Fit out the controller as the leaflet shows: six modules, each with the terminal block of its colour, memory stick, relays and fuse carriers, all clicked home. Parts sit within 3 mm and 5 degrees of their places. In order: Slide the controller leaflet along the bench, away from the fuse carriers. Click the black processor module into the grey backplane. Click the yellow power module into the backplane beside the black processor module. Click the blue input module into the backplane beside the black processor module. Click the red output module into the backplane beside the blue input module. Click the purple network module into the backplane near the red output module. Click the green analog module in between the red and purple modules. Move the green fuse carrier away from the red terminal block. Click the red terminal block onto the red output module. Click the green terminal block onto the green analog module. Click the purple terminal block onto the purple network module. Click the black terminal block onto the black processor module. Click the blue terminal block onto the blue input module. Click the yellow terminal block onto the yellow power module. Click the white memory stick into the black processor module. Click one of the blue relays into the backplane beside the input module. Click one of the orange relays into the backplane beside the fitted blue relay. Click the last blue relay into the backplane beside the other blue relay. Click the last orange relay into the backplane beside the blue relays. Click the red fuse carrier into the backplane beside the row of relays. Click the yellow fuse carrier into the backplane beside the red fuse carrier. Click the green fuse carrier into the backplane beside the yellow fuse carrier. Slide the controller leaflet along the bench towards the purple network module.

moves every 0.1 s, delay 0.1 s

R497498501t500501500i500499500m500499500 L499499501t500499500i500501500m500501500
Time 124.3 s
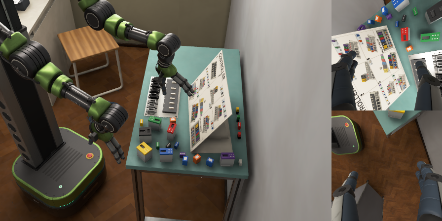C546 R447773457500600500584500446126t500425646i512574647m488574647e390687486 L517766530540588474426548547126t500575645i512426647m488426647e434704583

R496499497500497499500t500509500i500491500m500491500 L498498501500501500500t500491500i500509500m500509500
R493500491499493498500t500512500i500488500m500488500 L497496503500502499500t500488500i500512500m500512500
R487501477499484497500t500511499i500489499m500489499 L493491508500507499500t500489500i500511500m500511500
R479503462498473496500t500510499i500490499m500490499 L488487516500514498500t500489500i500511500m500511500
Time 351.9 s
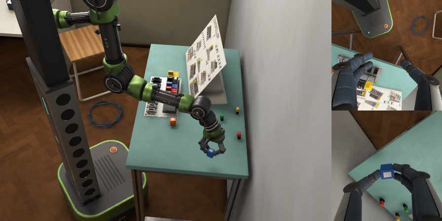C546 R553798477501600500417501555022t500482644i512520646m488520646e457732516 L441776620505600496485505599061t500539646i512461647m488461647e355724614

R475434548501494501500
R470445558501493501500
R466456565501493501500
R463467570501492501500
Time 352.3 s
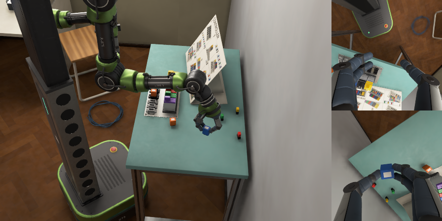C546 R546775490500600500414500550022t500482644i512520646m488520646e448732518 L441776620505600496485505599061t500539646i512461647m488461647e355724614

R462477574501492501500
R461486576501491502500
R461494577501491502500
R461500577502491502500
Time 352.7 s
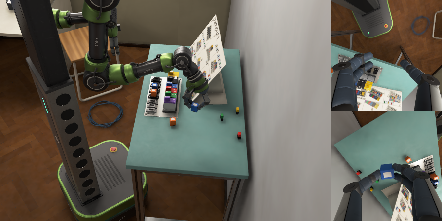C546 R535766514500600500409500542022t500482644i512520646m488520646e435731516 L440776620505600495485505599061t500539646i512461647m488461647e355724614

R461505576502491501500
R461510576502491501500
R461515576501491501500t500525488i500477490m500476490
R461519576501491502500
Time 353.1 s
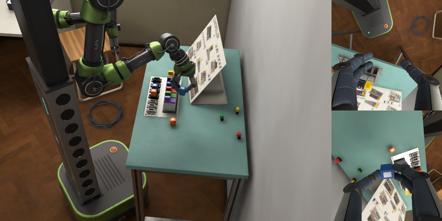C546 R522767539499600500406499533022t500482644i512520646m488520646e432729506 L440776620505600495485505599061t500539646i512461647m488461647e355724614

R462523575501492502500
R463527575501492501500
R463532573501492501500
R464536572501492501500
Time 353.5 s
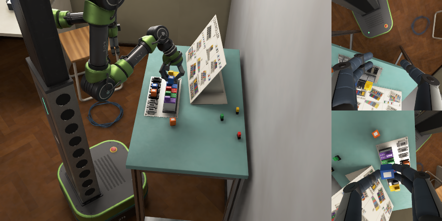C546 R510774563497600500403497524022t500481644i512520646m488520646e441730501 L440776620505600496485505599061t500539646i512461647m488461647e355724614

R465541569501492502500
R466547566502492502500
R470553559502493501500
R474557549501494501500
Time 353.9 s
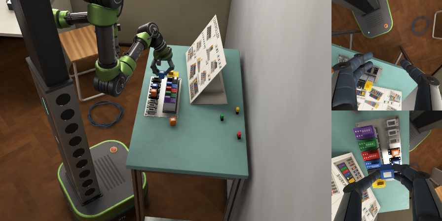C546 R499786586496600500401496515022t500481644i512520646m488520646e451732509 L440776620505600496485505599061t500539646i512461647m488461647e355724614

R481553535501496501500
R488542521
R494528510
R498515504
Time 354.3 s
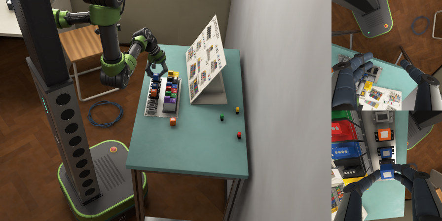C546 R493803600495600500401496510022t500481644i512520646m488520646e455732519 L440776620505600495485505599061t500539646i512461647m488461647e355724614

R499507500
hold
hold
hold
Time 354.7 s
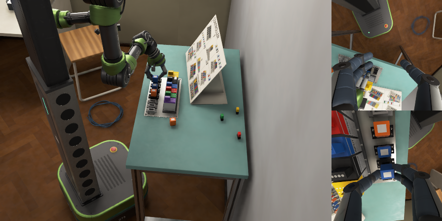C546 R492807601495600501401495510022t500481644i512520646m488520646e455732521 L440776620506600495485505599061t500539646i512461647m488461647e355724614

hold
hold
hold
Rt500524489i500476490
R500500498
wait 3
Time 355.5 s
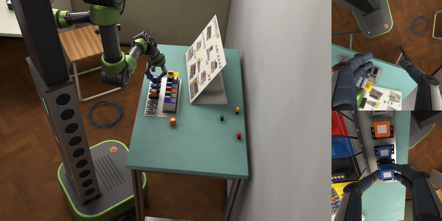C546 R492807600495600501401495510022t500481644i512520646m488520646e455732520 L440776620506600495485505599061t500539646i512461647m488461647e355724614

R500502499
R501505499501501500500
R501507499
R501507499
R500508499
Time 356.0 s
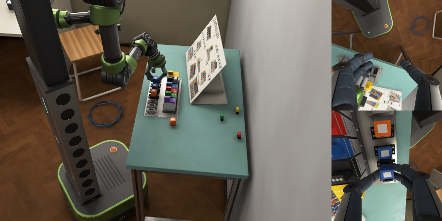C546 R493809600495600502401495511022t500481644i512520646m488520646e455732521 L440776620506600495485505599061t500539646i512461647m488461647e355724614

R500509499
R499510499
R500510498
R500512498
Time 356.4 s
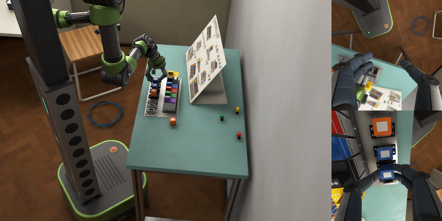C546 R492811601495600502401495510022t500481644i512520646m488520646e455732521 L440776620506600495485505599061t500539646i512461647m488461647e355724614

R500513498
R500512498
Rt500526487i500478491m500477491
R500506498
R500502498
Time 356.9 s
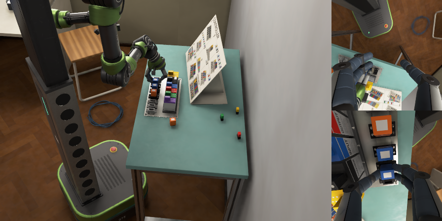C546 R493812601495600502401495511021t500482643i512520646m488520646e455732522 L440776620506600496485505599061t500539646i512461647m488461647e355723614

R500499498
R500497498
R500497498
hold
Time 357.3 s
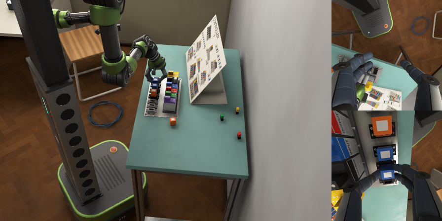C546 R493812601495600502401495511022t500482643i512520646m488520646e455732521 L440776620505600495485505599061t500539646i512461647m488461647e355724614

R499497498
hold
hold
R500499499t500520491i500483494m500482493
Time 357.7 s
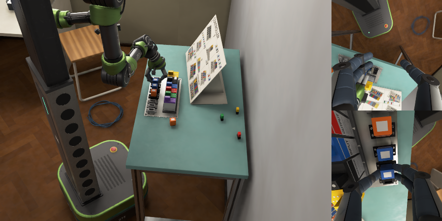C546 R493812600495600502401495511022t500482644i512520646m488520646e455732521 L441776620505600495485505599061t500539646i512461647m488461647e355724614

R500500499t500507498i500494499m500494499
Rt500499500i500501500m500501500
R499499498t500498500i500502500m500502500
R498498499t500497500i500503500m500503500
R497496499t500496500i500504500m500503500
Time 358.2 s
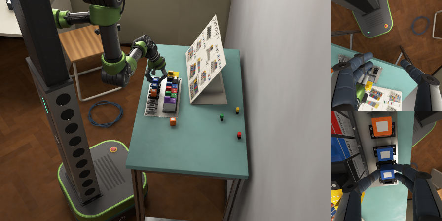C546 R492812600495600502401495511027t500479644i512523646m488523647e455732521 L440776620506600495485505599061t500539646i512461647m488461647e355724614

R497491499t500491501i500506500m500507500
R498487499t500492501i500505500
R499482499i500504500
R499480499
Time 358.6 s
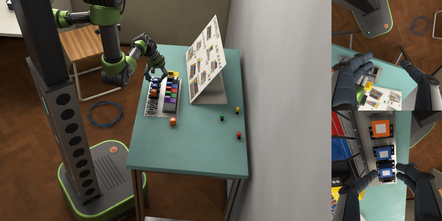C546 R492809600495600502401495511041t500471645i512528647m488529647e455732520 L441776620505600495485505599061t500539646i512461647m488461647e355724614

R500479498
R501480495
R506476484498499500500
R511472469497497499500
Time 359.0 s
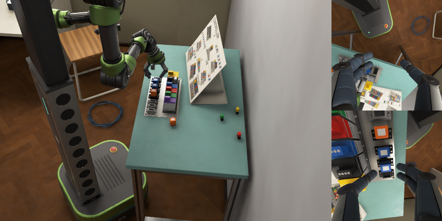C546 R492802600495600502401495511043t500470645i512530647m488530647e454732519 L440776620506600495485505599061t500539646i512461647m488461647e355724614

R517472450496494499500
R521477436496492499500
R524484426495491499500
R525491423495491498500
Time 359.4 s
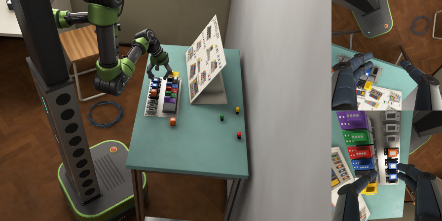C546 R498794584496600497400496504043t500470645i512530647m488530647e451732508 L441776620506600495485505599061t500539646i512461647m488461647e355724614

R525498422494491497500
R525505423494491497500
R525512424494491497500
R524518426495491497500
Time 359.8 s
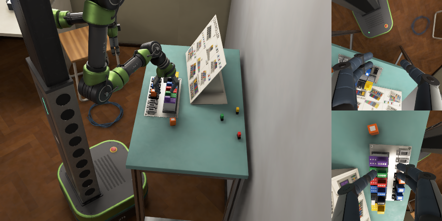C546 R506793558498600491400498494043t500470645i512530647m488530647e439729495 L440776620506600495485505599061t500539646i512461647m488461647e355724614

R521526435495492497500
R517532446496493497500
R511530464
R507523480
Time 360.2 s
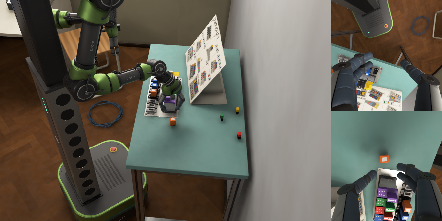C546 R512802538501599486401499485043t500470645i512530647m488530647e425725497 L440776620506600495485505599061t500539646i512461647m488461647e355724614

R503514492499499499500
R502508498
hold
R500501500
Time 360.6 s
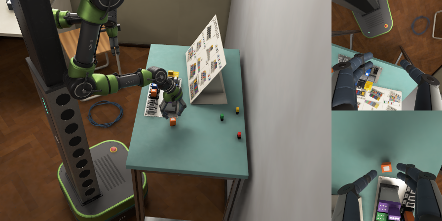C546 R514806534502599485401500484043t500470645i512530647m488530647e423725500 L440776620506600495485505599061t500539646i512461647m488461647e355724614

hold
hold
R500507500
R500514500
R500521500
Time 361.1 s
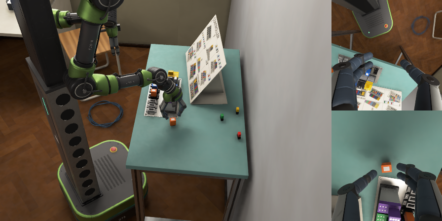C546 R514808534503599485401500484043t500470645i512530647m488530647e423726500 L440776620506600495485505599061t500539646i512461647m488461647e355724614

R500524500500499500500
R500521500
R500516500
R500509500
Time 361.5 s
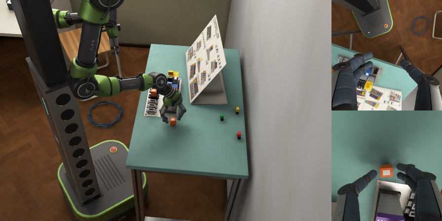C546 R514815534503599485401500483043t500470645i512530647m488530647e425726501 L440776620506600495485505599061t500539646i512461647m488461647e355724614

hold
hold
hold
Rt500503500i500496500m500495500
Rt500504500i500495500
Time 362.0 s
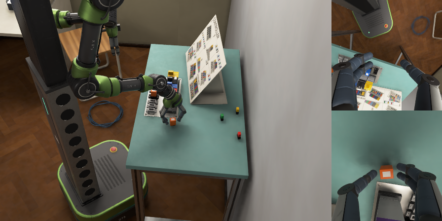C546 R514816534503599485401500483043t500470645i512530647m488530647e426727502 L440776620506600495485505599061t500539646i512461647m488461647e355724614

Rt500504500i500495500m500495500
Rt500504500i500495500m500495500
Rt500504500i500495500m500495500
Rt500504500i500495500m500495500
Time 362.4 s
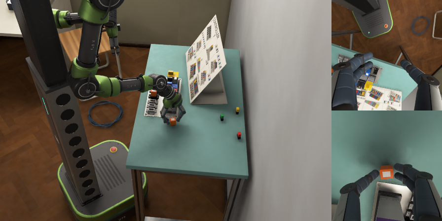C546 R514816534503599485401500483032t500475645i512524647m488524647e426727502 L440776620506600495485505599061t500539646i512461647m488461647e355724614

Rt500504500i500495500m500495500
Rt500504501i500495500m500495500
Rt500499500i500499500m500499500
Rt500510496i500492497m500491497
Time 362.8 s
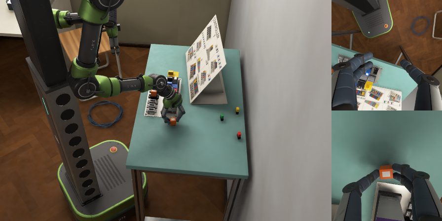C546 R514816534503599485401500483025t500477646i512520647m488520647e426727502 L440776620506600495485505599061t500539646i512461647m488461647e355724614

Rt500521490i500484493m500483493
Rt500529486i500478491m500478490
R500500500t500527487
Rt500526488i500478491m500477490
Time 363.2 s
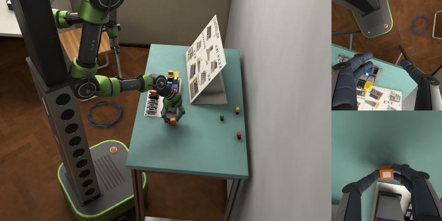C546 R514816534503599485401500483022t500480644i512519646m488519646e426727502 L440776620506600495485505599061t500539646i512461647m488461647e355724614

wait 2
R500493500
R500483500
R499465502
R498450506500501500500
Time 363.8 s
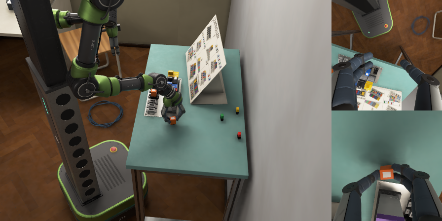C546 R514814534503599485401500483022t500480644i512519646m488518646e425727501 L440776620506600495485505599061t500539646i512461647m488461647e355724614

R494441519500502500500
R490440533500504501500
R486448550500505501500
R483459562500506502500
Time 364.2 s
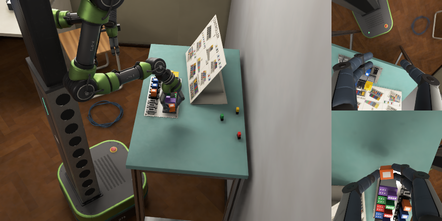C546 R512795541502599485401500486022t500480644i512519646m488518646e424725496 L440776620506600495485505599061t500539646i512461647m488461647e355724614

R481472571500507502500
R480483575500507502500
R479492578500508502500
R478500578500508502500
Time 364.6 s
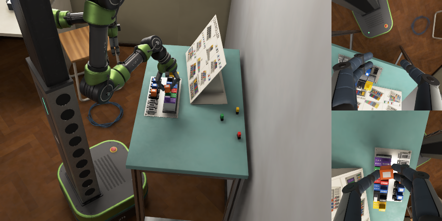C546 R506786563500599485400499493022t500480644i512519646m488518646e440729497 L441776620505600496485505599061t500539646i512461647m488461647e355724614

R478507578500508502500
R478514577500507502500
R479522574500507502500
R480529570501507502500
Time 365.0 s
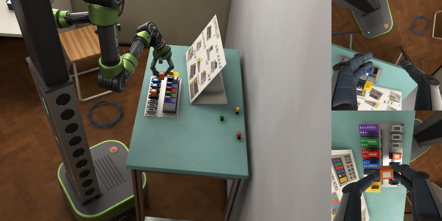C546 R500788586498599485400498500022t500480644i512519646m488518646e453732514 L441776620505600496485505599061t500539646i512461647m488461647e355724614

R483538560501506502500
R486542548501505501500
R490538530501503501500
R494528515
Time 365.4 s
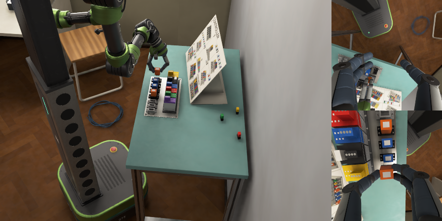C546 R494801608495599485400496508022t500480644i512519646m488518646e458731534 L441776620505600495485505599061t500539646i512461647m488461647e355724614

R497517505
R499509500
hold
hold
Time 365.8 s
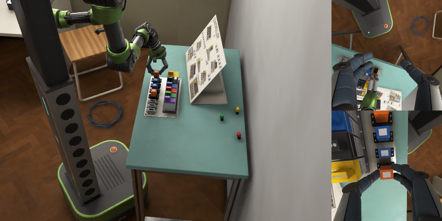C546 R493807611494599486401495509022t500480644i512519646m488518646e459730539 L440776620506600495485505599061t500539646i512461647m488461647e355724614

hold
R500502499
R500505499501500500500
R500507499
R500508499
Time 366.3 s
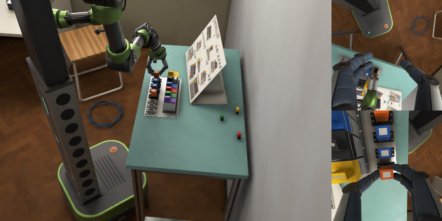C546 R493808611494599486400495509022t500480644i512519646m488518646e459730539 L440776620505600495485505599061t500539646i512461647m488461647e355724614

R500508499t500525489i500477490
R500509499
R500510499
R500511499
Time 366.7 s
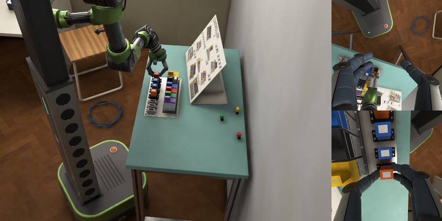C546 R493811611494599486401495509022t500480644i512519646m488519646e460729540 L440776620506600495485505599061t500539646i512461647m488461647e355724614

R500512498
R500513498
R500511498
Rt500525489i500478492m500478491
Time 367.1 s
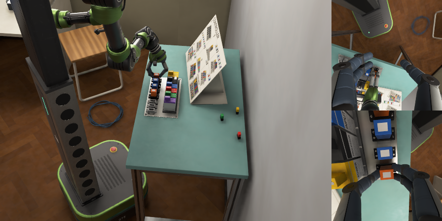C546 R493813611494599487400495509021t500480643i512519646m488519646e460729541 L440776620506600495485505599061t500539646i512461647m488461647e355723614

R500506498500500500500
R500502498
R500499498
R500497499
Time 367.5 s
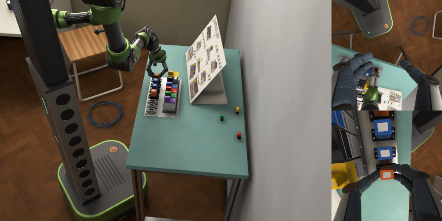C546 R493813611494599487400496509021t500481643i512519646m488519646e460729541 L440776620506600496485505599061t500539646i512461647m488461647e355724614

R500497499
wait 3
R500499499t500513495i500488496m500488496
R500500499t500501500i500499500m500499500
Rt500499500i500501500m500501500
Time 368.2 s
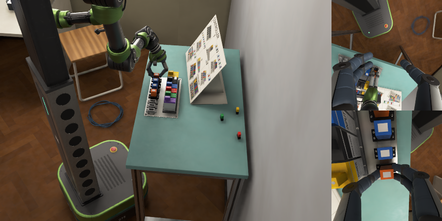C546 R493812611494599486400495509023t500480644i512520647m488520647e460729540 L440776620506600495485505599061t500539646i512461647m488461647e355724614

R500499499t500498500i500502500m500502500
R499498499t500497500i500503500m500503500
R498495499t500494500i500507499m500507499
R497491499t500494501i500506500
R497487498t500496501i500504500m500504500
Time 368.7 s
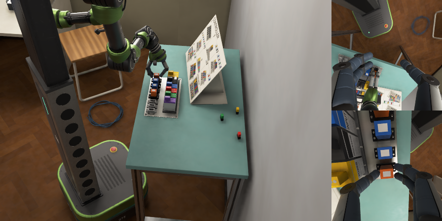C546 R493811611494599487400495509034t500474644i512525646m488525646e459729540 L441776620505600495485505599061t500539646i512461647m488461647e355724614

R498483499
R499480499
R500477498
R503475496501502500500t500499500
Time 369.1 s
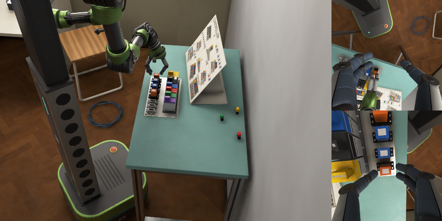C546 R493806611494599487400495509039t500472645i512528647m488528647e459730539 L440776620506600495485505599061t500539646i512461647m488461647e355724614

R512468486501507500500
R524462476503512500500
R538462462504519500500
R549468450506525499500
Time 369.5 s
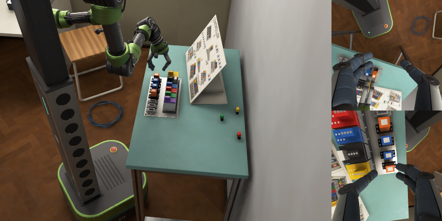C546 R497795607493599489402495517040t500471645i512528647m488528647e459731534 L440776620506600495485506599061t500539646i512461647m488461647e355724614

R556477443506529499500
R559485439507531498500
R560492439506532497500
R561497438506533497500
